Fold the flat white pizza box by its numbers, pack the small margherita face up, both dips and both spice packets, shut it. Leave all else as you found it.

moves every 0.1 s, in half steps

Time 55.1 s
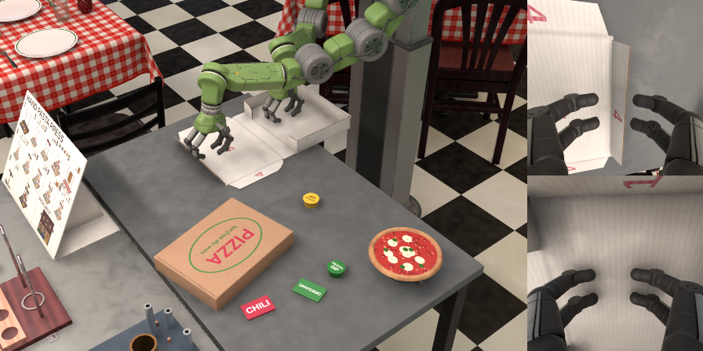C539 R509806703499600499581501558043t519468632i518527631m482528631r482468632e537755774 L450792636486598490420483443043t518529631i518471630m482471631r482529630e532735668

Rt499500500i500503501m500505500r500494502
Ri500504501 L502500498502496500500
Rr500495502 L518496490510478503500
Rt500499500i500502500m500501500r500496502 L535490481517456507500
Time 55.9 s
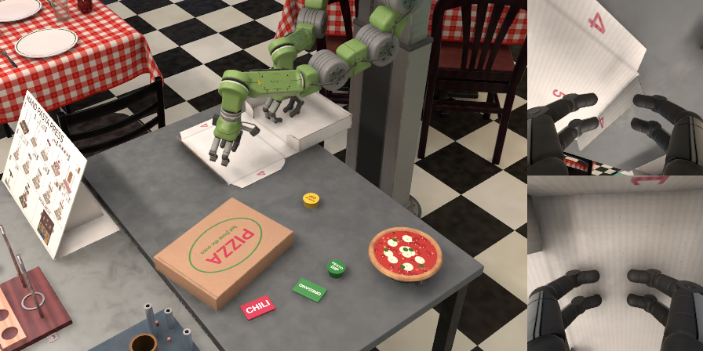C539 R509807703499600499581501558030t518475628i518521627m482521628r482475628e537755774 L465788628481598507477503403043t518530631i518470630m482470631r482530630e542737662

R504506503497500506500t500501500i500500501m500500501r500504499 L570482462543408496500
R504504503490500515500t500498502i500504502m500504502r500499501 L570486462546410492500
R506504503485500522500t500497502i500506503m500506503r500496502 L566502463546414490500
R503504505482500526500t500496502m500507503r500495502 L557520466546424490500
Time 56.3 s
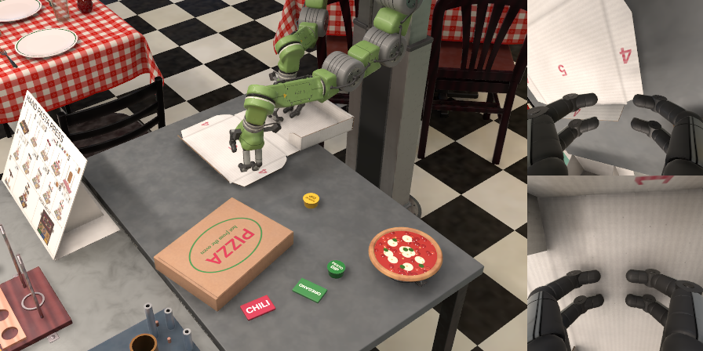C539 R509806703488599491580515558031t518474629i518522628m482522628r482476629e539756780 L479787621475594524539533414043t518530631i518470630m482470631r482530630e552735656

R503504505485502522500i500506502 L532542476535452495500
R501506504488502516500t500497501i500505502m500506502r500497501 L508550489520482501500
R500506502493502509500i500505502r500497501 L489538508
L483516522500500500500
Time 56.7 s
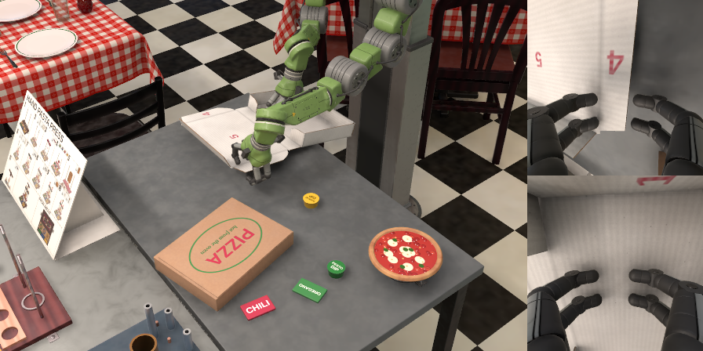C539 R509806703478596484578527556037t518472630i518525629m482525629r482473629e540757787 L480795620471590533551543425043t518530631i518470630m482470631r482530630e554736652

R499506504500500502500 L480502529
R499506504502500500500 L481500532498500500500
R500504502505500493500 L487508518496500499500
R498502502510502485500m500503502r500498501 L491518507496500499500
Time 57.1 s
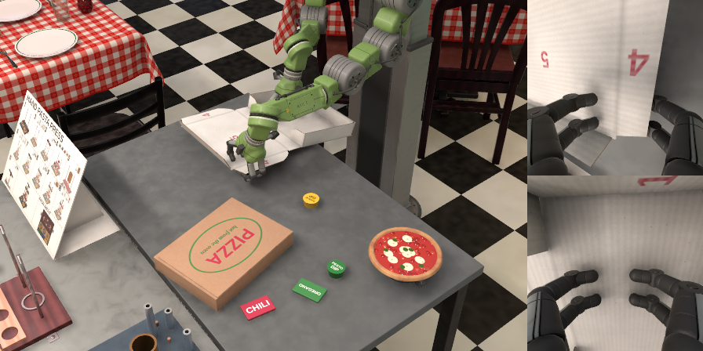C539 R509806703481597486579523557038t518472630i518526629m482526629r482473630e540757786 L477796625472591531551541425043t518530631i518470630m482470631r482530630e553737655

R498500502515502480500e499496478 L496518499496500497500e496514501
R500494502517500478500t500499501i500503501 L498512500496500497500
R502468502512500484500m500502501 L500506500
R500436502505504493500
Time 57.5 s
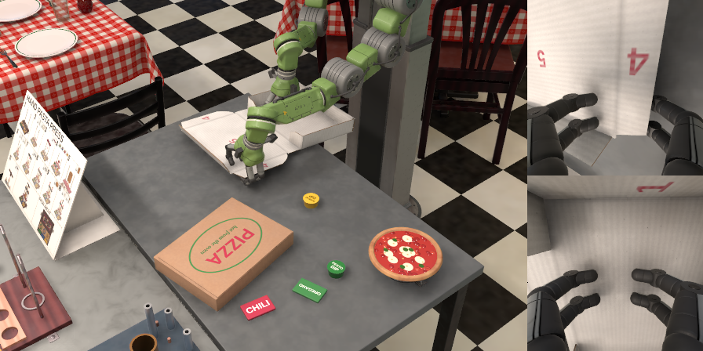C539 R509802703493600495581508558042t518471631i518529630m482528631r482471630e539755778 L476799624473592530552539424043t518530631i518470630m482470631r482530630e552739655

R486410502499514496500t500499500i500501500m500502500r500499500
R462404499495526493500
R423430489492546489500m500501500
R387468482488564484500
